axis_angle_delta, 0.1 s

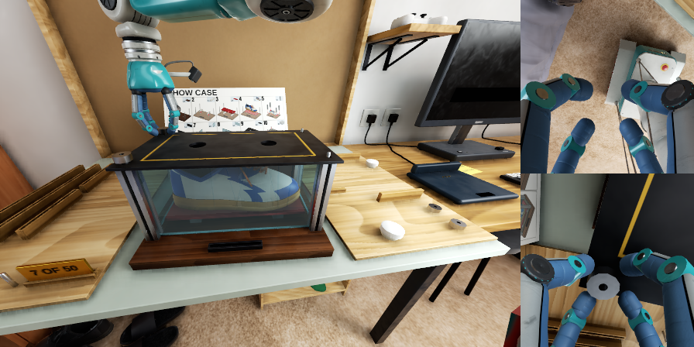R 606 -71 197, -1 0 -100, -57 82 1, 31, tips 0 -23 123, 22 0 123, 0 22 123, -22 0 123. L 365 334 260, 1 0 -100, 85 -53 1, 34, tips 0 24 123, 24 0 123, 0 -24 123, -23 0 123. Base. Head -32 29. Camera 154 -48 296, 74 -47 -48, -53 -85 0

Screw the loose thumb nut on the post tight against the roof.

right position: 0.0 0.0 0.0; rotation: -0.01 -0.01 1.00 26.3; gripper: 2.9; thumb: 0.0 0.2 0.0; index: -0.2 0.0 0.0; middle: 0.0 -0.1 0.0; ring: 0.2 0.0 0.0
left position: 0.0 0.0 0.0; gripper: 3.4; thumb: 0.0 0.0 0.0; index: 0.0 0.0 0.0; middle: 0.0 0.0 0.0; ring: 0.0 0.0 0.0
base: 0.0 0.0 0.0
head: 0.1 0.0
